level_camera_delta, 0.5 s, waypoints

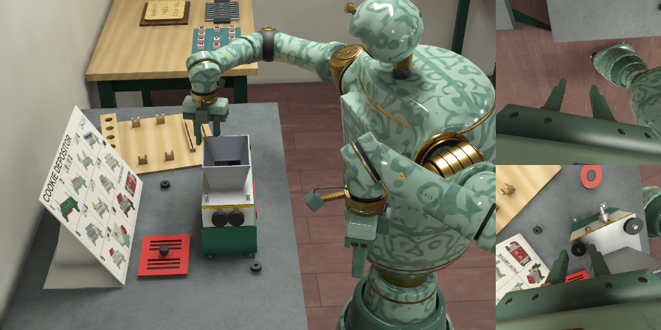R -129 940 1520, 0 100 0, 98 0 -18, 37. L 175 798 882, 1 100 0, 25 0 97, 42. Base. Camera 1125, -1 56 83, 100 2 0

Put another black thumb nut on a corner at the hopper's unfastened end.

R522423443500467500500 L500500500 B500500500
